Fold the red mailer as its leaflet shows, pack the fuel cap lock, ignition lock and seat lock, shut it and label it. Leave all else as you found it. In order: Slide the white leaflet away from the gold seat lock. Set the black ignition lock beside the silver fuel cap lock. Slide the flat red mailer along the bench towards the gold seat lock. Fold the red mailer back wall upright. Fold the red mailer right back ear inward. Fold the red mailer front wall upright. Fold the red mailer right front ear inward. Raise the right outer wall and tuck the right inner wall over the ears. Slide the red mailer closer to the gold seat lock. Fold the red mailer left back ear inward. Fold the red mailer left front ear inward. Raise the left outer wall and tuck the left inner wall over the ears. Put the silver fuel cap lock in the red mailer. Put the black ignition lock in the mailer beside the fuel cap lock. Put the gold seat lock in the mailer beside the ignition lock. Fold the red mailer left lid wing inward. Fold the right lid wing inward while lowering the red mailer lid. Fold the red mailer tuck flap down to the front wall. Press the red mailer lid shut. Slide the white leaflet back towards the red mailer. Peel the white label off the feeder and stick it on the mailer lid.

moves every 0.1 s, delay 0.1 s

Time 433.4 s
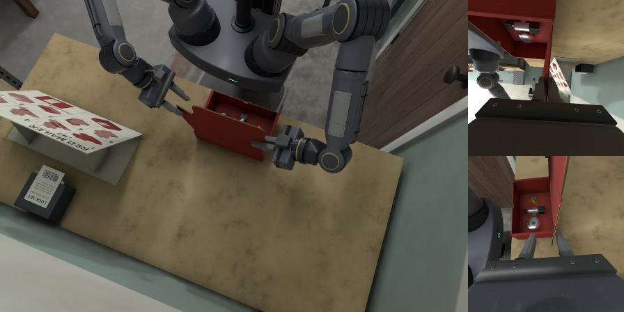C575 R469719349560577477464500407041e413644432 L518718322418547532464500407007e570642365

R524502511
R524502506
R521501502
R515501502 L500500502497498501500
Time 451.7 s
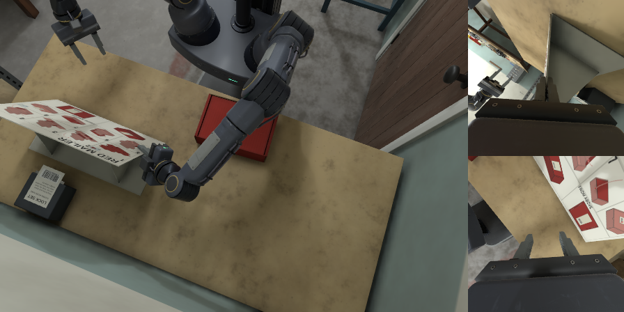C575 R397719388511594467421488439054e434633465 L435731319436550558467550420003e523671337

L524499492
L525499491
L525499492
L524499491
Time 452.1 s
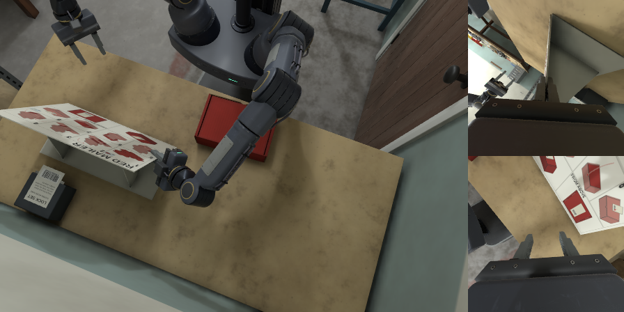C575 R397719388511594467421488439054e434633465 L445731316436550558466550420003e529669336

L524499492
L523499492
L523499492
L524499491
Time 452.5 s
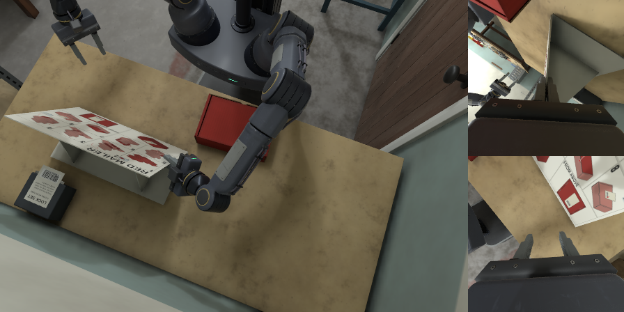C575 R397719388511594467421488439054e434633465 L455731312436550558466550420003e534668335

L524499491
L524499491
L523499492
L524499492
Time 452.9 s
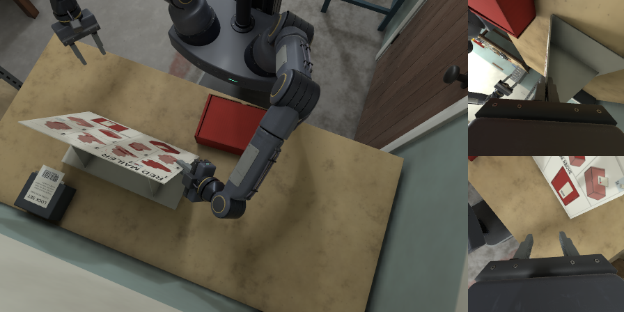C575 R397719388511594467421488439054e434633465 L464731308436550558466550420003e539668334

L524499492
L523499492
L517499494
L512499496
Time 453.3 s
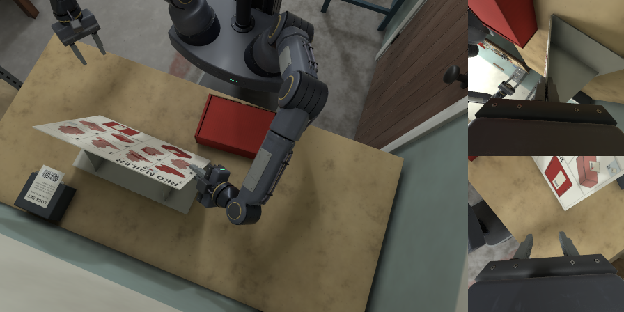C575 R397719388511594467421488439054e434633465 L474731304436550558466550420003e544668334

hold
L503499500
hold
hold
hold
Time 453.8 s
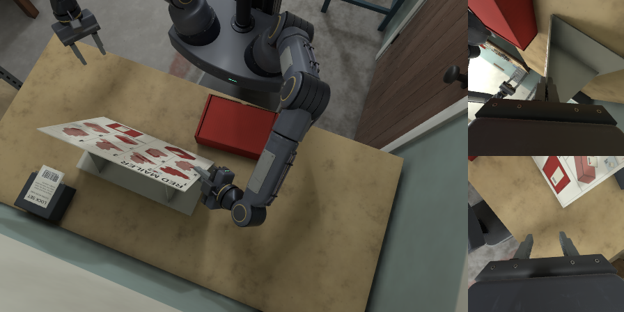C575 R397719388511594467421488439054e434633465 L476731304436550558466549420003e545669333

hold
L500499501
hold
L499499502
hold
hold
hold
L501499501500500500533
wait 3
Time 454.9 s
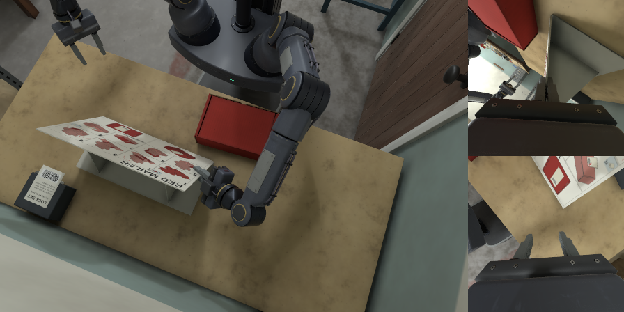C575 R397719388511594467421488439054e434633465 L476731304436550558467550420003e545669334

hold
hold
hold
hold
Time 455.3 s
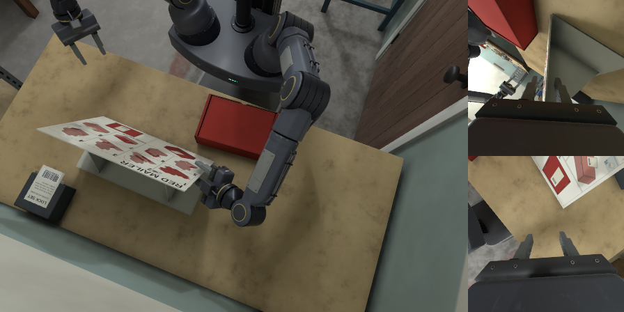C575 R397719388511594467421488439054e434633465 L476731304436550558466550420036e545668334

R498500496498499501500 L503497498
R492501487496496502500 L508494494
R483501474491492504500 L515488488
R474502460486487506500 L522482481
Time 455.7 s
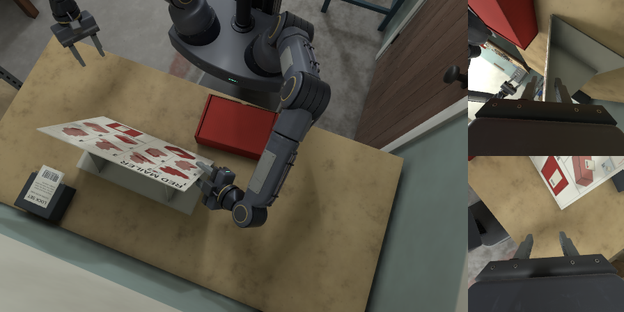C575 R395719384511593464424484437054e431634462 L478730302436550558466549420036e546669333

R467503451482485508500 L529481485496506501500
R465504448481484508500 L534486500489516502500
R465503448480484508500 L534491515483524502500
R465503448480484508500 L532494522481527502500
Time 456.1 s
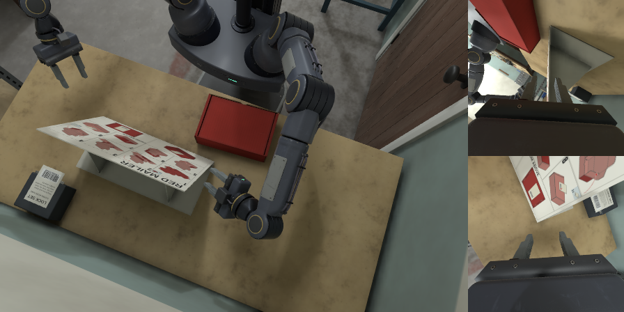C575 R381721363512582445442460429054e417639449 L490723298444555561454540421036e549667334

R464503447480484509500e454532474 L532495524481528502500
R465503447481484509500 L532496524481528502500
R469505449481486508500 L532496525480528502500
R477510451483488507500 L532496525480528502500
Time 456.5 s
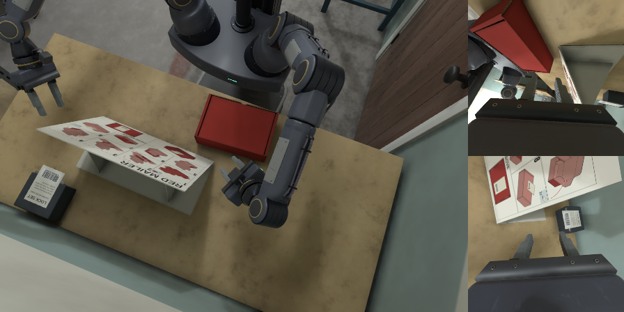C575 R368723343517568429463438431054e403650440 L502722307464570562427520435036e551659341

R486516454485492506500 L533496525480528502500
R497520460488496505500 L532496523481528502500
R503520467491499504500 L532496524480529502500
R504514478494501502500 L531496524481527501500
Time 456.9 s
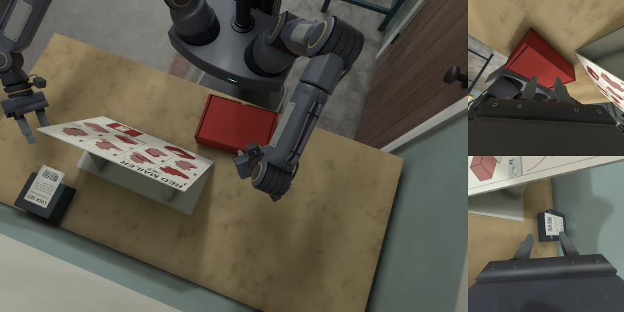C575 R361731322522553418478421443054e389669429 L517720318487587547404501471036e560643359

R503508487496501501500 L533496524480528502500
R501503496 L532496523481528502500
L533496524481528502500
L532496523481527502500
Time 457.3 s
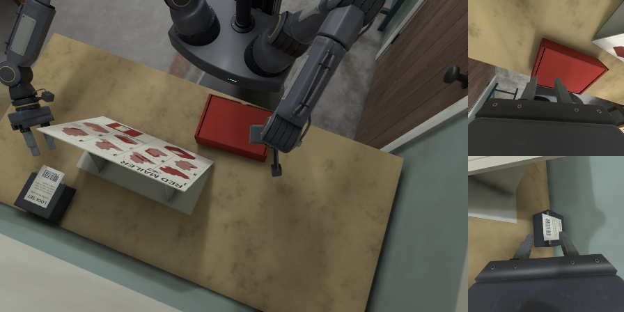C575 R362734317521550416479418447054e387672428 L531719328499597523401496513036e571635382

L527496520484523502500
L520497516488517501500
L512499509493510500500
L505499504497504500500
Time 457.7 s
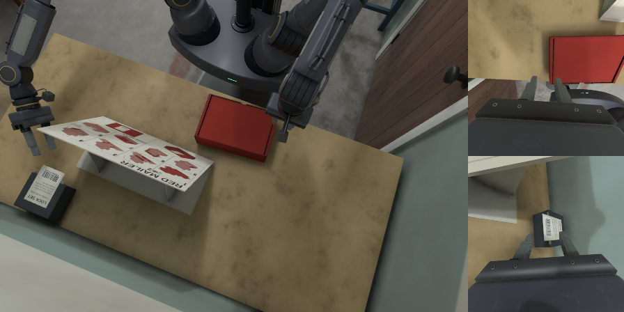C575 R362734317521550416479418447054e387672428 L541718336500600501410500543036e577633401

hold
hold
hold
hold
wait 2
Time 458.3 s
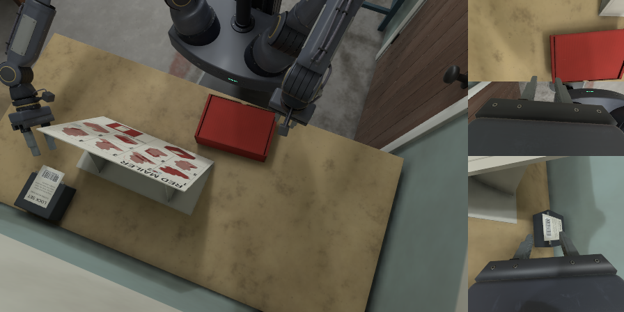C575 R362734317520550416479418447054e387672428 L541718336500600500410500544036e577633401

hold
R501501497
R501504493
R502508486
R503510481
R503508480
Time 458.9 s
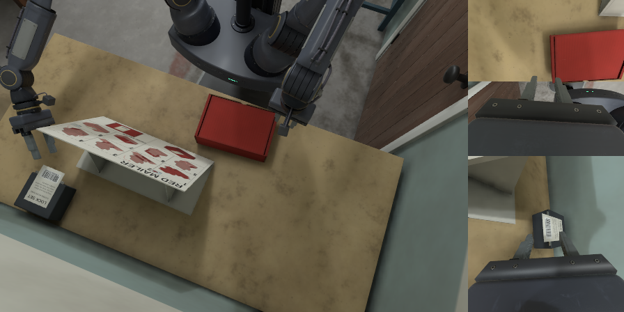C575 R362736314520550416479418447054e387675425 L541718336500600500410500544036e577633401

R503505482
R503501484
R503500485
R503500488
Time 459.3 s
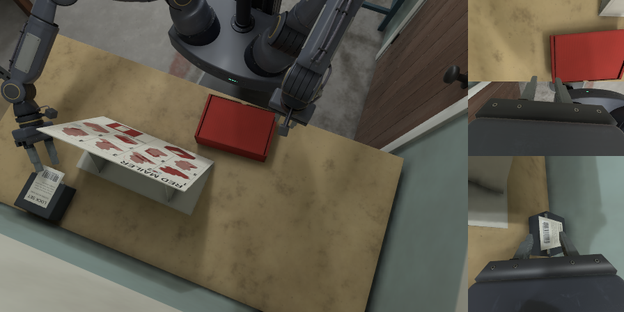C575 R363739306521550416479418447054e387679418 L541718336500600500410500544036e577633401

R502499492
hold
R501499499
hold
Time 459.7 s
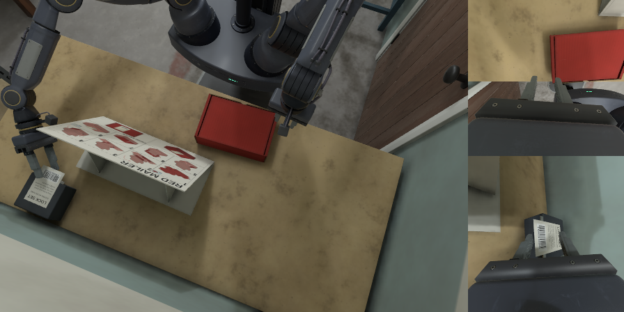C575 R364739302521550416479418447054e388681415 L541718336500600500410500544036e577633401

R500499501500500500493
R500499501
hold
hold
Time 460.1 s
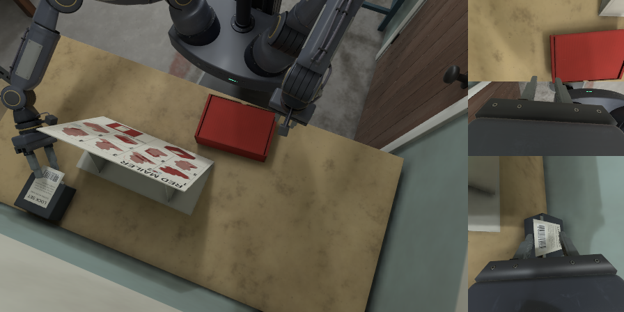C575 R364739302521550416479418447053e388681415 L541718336500600500410500544036e577633401

R501499501
R501499501500500501493
hold
R501499501500500500493
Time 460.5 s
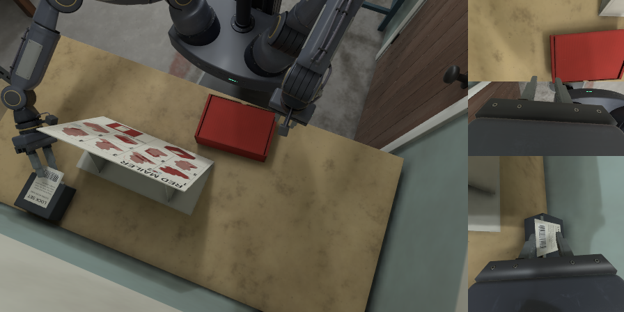C575 R364739302520550416479418447040e388681415 L541718336500600500410500544036e577633401

hold
R501499501500500500493
hold
R500499500500500500493
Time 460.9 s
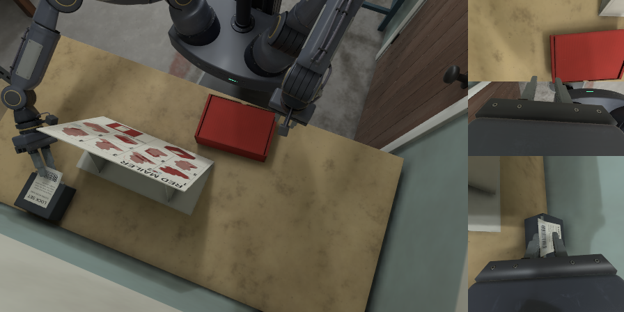C575 R364739302520550416479418446026e388681415 L541718336500600500410500544036e577633401

hold
R501499501500500500493
hold
R501499501499500500496
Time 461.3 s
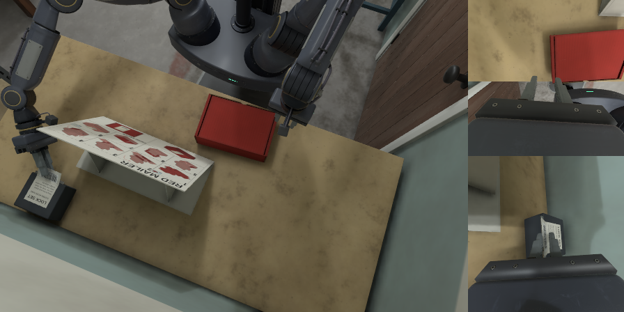C575 R364739302520550416479418446012e388681415 L541718336500600500410500544036e577633401

hold
R500499501500500500497
hold
hold
